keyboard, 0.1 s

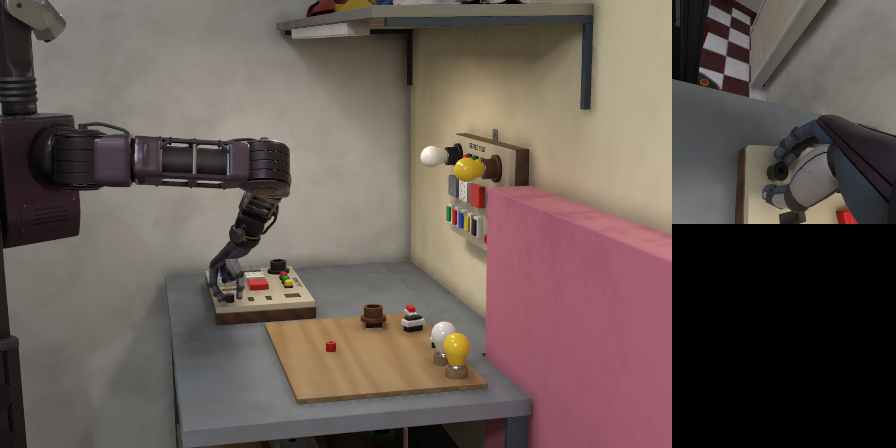R -229 508 1939, 15 99 -7, -89 17 43, 28, tips 12 19 105, 20 60 105, 6 60 105, -8 34 55, -18 33 50. Base. Camera 564, 0 18 98, 100 2 0

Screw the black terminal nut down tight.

> a1 q12 l1
